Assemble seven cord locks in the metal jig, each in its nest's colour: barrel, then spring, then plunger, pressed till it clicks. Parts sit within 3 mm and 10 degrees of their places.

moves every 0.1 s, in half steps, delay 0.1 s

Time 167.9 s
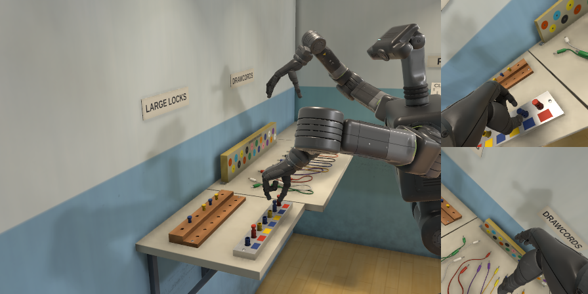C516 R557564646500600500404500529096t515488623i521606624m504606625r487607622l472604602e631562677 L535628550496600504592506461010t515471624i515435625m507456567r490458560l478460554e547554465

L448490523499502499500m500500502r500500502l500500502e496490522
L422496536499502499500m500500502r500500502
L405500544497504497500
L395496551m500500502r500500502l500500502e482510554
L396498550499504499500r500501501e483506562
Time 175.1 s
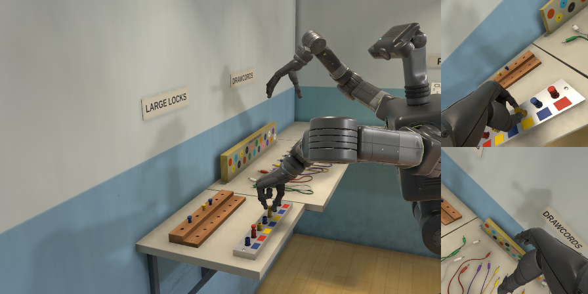C516 R557564646500600500404500529096t515488623i521606624m504606625r487607622l472604602e632562677 L529631540496600502591504459002t515465624i516442625m507455562r490457556l478458551e552557454

Lt500502500i500498500
L503496497t500502500i500498500
L503490497t500504500i500496500
L501480499i499495500m500500502r500501502l500501501
L499472501m500503504r500504504l501503503
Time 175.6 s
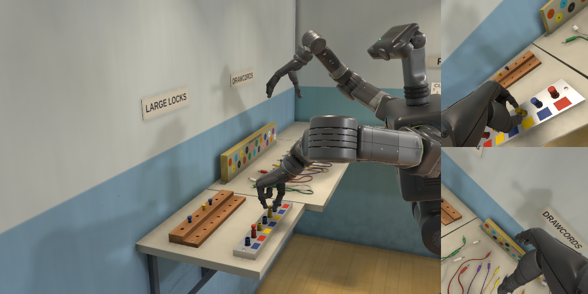C516 R557564646500600500404500529096t515488623i521606624m504606625r487607622l472604602e632562677 L530630540496600502591504459007t515469624i516439626m507455562r490457556l478458551e552556454

L494470503m500501505r500501505l500501504
L473478512m499501508r500501503l500501503
L449488525r500500506l500499504
L423496538499502499500l501501504e480490546
L406498546499502499500m500500502r500501505l501501504
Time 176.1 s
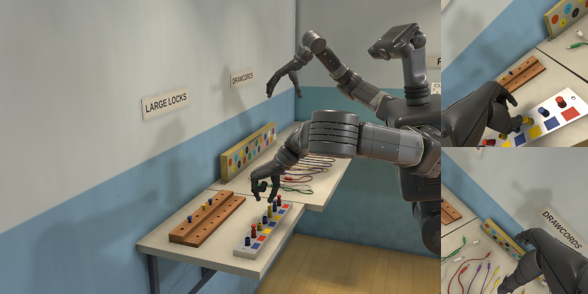C516 R557564646500600500404500529096t515488623i521606624m504606625r487607622l472604602e632562677 L524625543496600502591504459010t515471624i515435626m506457571r490459561l478460555e552554456

L396496550499502499500m500500502r500500502
L396496550499502499500m500500502
L396496550499502499500e473512574
L400500548e476514577
L415506543500502500500e479524568
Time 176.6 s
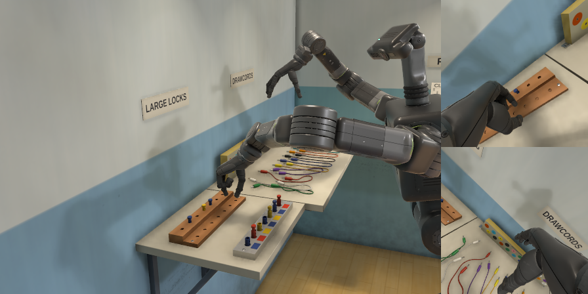C516 R557564646500600500404500529096t515488623i521606624m504606625r487607622l472604602e632562677 L498625556499600500590501457010t515471624i515435626m506457574r490460566l479461559e545554472

L432516533e482530557
L460524518e489524538
L483530505
L497524497
L502518496
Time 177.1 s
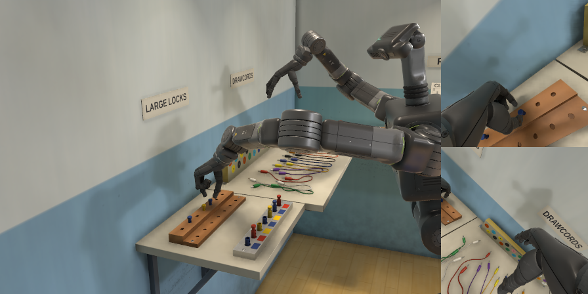C516 R557564647500600500404500529096t515488623i521606624m504606625r487607622l472604602e632562677 L483629563500600500590500456010t515471624i515435626m506457574r490460566l479461559e541560484

L501508499
hold
hold
hold
L503498497t500498500i500504500
L503500497t500496500i500506500
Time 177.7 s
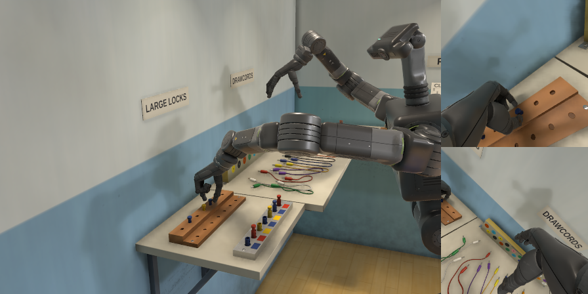C516 R557564646500600500404500529096t515488623i521606624m504606625r487607622l472604602e632562677 L483632563499600500590501456010t515471624i515435626m506457574r490460566l479461559e541561484

Li500506500
Lt500496500i501506499
Lt500497500i501506500
Lt500499500
L501490499t500497499i500504499
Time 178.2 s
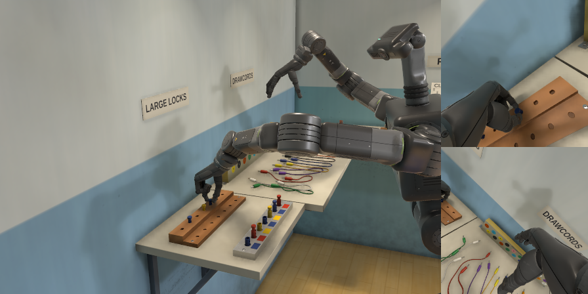C516 R557564646500600500404500529096t515488623i521606624m504606625r487607622l472604602e632562677 L483633563499600500590501456003t515467624i516442626m506457574r490460566l479461559e541561484

L501480499t501492497i501508496m500500497r500500497l500500498
L501470499t501488496i502510495
L504464496m500500497r500500497l501500497
L516468485i502510497m500500497r500500497
L531478474m500500497l501499497
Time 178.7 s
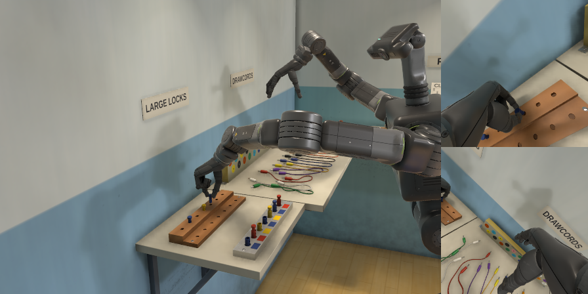C516 R557564646500600500404500529096t515488623i521606624m504606625r487607622l472604602e632562677 L484628563499600500590501456001t515466624i516444625m506457571r490460563l479461557e541559484

L553488457501498499500m500500497r500500497e515478448
L572496442e523474430
L583498431501496501500i501511496m500500497r500500497l500500498
L588500430
L589500429500498500500
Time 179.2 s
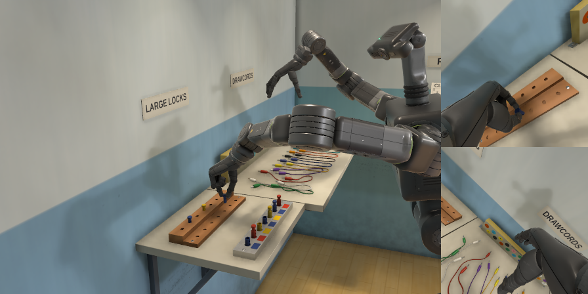C516 R557564646500600500404500529096t515488623i521606624m504606625r487607622l472604602e632561677 L497625552499600501591501458001t515466624i517443626m506456567r491460559l479460554e546554469

L588500430500498500500t502489497m500500497r499499498l500499498e537500419
L583500431500496500500e540500425
L580500437e540506431
L563498450500498500500m500499499r500498499l500499499e533506448
L544500465e524504464
